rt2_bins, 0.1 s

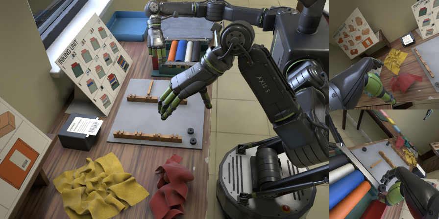R 575 -138 92, 0 0 -100, -28 96 0, 32, tips 15 23 124, 24 70 125, 7 70 126, -10 40 66, -21 39 59. L 400 448 329, 1 0 -100, -97 -25 -1, 96, tips 15 12 123, 21 -106 124, 4 -106 125, -13 -107 122, -28 -104 102. Base. Camera 347 999 829, 14 -72 -67, -99 -15 -5

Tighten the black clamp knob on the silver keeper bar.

0 128 127 128 128 127 126 196 128 130 128 128 126 128 128 126 128 128 128 128 128 128 128 128 128 128 128 128 128 0 128 128 128 128 128 128 128 128 128 128 128 128 128 128 128 128 128 128
